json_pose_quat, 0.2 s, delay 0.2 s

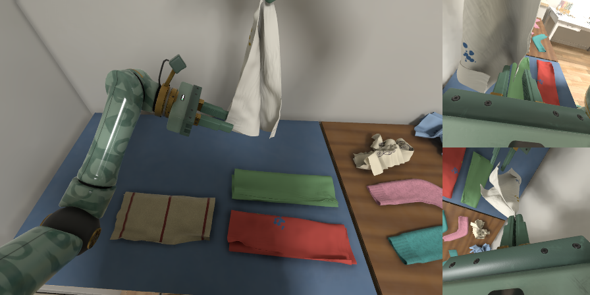R 534 -70 1203, 26 -3 -97, 74 65 18, 2. L 494 -13 973, -8 -94 -35, -100 8 1, 25. Base. Head 0 52. Camera 172 0 1292, 62 0 -79, 0 -100 0
{"right": {"position": [0.534, -0.070, 1.203], "rotation": [0.124, 0.417, 0.899, 0.042], "gripper": 0.002}, "left": {"position": [0.494, -0.013, 0.973], "rotation": [0.422, 0.557, -0.602, 0.386], "gripper": 0.025}, "base": [0.000, 0.000, 0.000], "head": [0.002, 0.907]}

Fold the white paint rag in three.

{"right": {"gripper": 0.004}, "left": {"position": [0.495, -0.013, 0.973], "rotation": [0.421, 0.556, -0.603, 0.387], "gripper": 0.017}, "head": [0.002, 0.908]}
